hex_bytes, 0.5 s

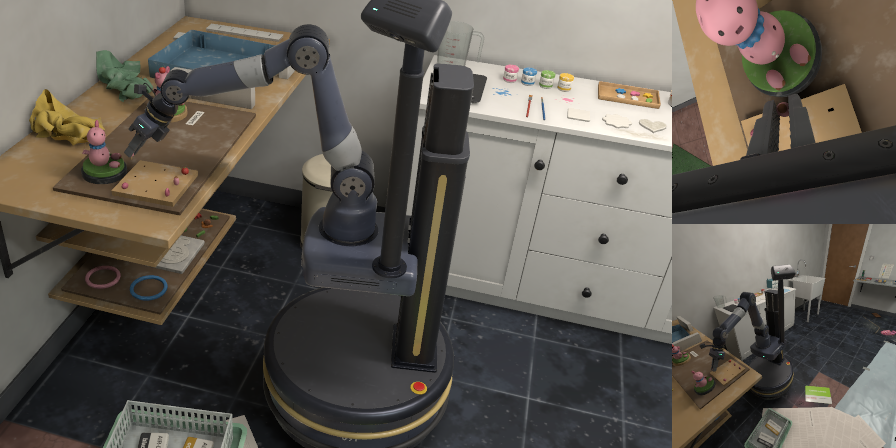R -474 1003 1723, -57 82 -1, 30 22 93, 13. Base. Camera 1095, 3 57 82, 100 -5 0

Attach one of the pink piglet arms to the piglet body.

91E8E07F589E72EC5EE97800800800
